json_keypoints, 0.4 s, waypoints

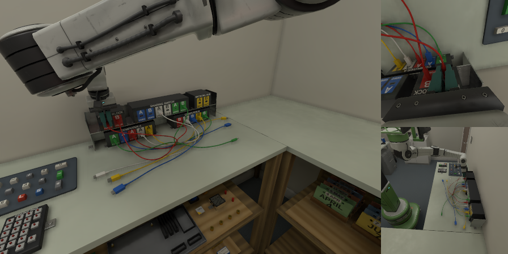R 904 219 125, 20 0 -98, 0 100 0, 11. Base. Camera 167 245 419, 78 -44 -45, -51 -86 -3
{"arm": {"points": [880.6, 219.7, 242.5, 904.0, 204.0, 124.9, 904.1, 234.6, 124.8]}, "base": [0.0, 0.0, 0.000]}

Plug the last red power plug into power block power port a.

{"arm": {"points": [879.1, 218.8, 242.6, 903.9, 198.2, 125.2, 904.1, 238.8, 125.1]}, "base": [-0.1, 0.0, 0.000]}
